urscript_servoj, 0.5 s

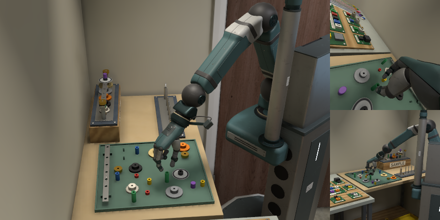R joints -88 18 110 12 6, 57 567 871, -6 5 -100, 11 99 4, 15, tips 15 26 125, 15 68 125, 7 44 74. Torso joints 470. Base. Camera -689 1231 1641, 65 -57 -49, -66 -75 0
servoj([-1.5437, 0.3183, 1.9244, 0.2064, 0.1045])
rq_move(215)
set_thumb([0.015, 0.026, 0.125])
set_index([0.015, 0.068, 0.125])
set_middle([0.007, 0.044, 0.074])
set_torso([0.470])
set_base([0.000, 0.000, 0.0000])

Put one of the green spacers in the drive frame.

servoj([-1.5523, 0.3415, 1.8653, 0.2931, 0.0018])
set_thumb([0.015, 0.025, 0.124])
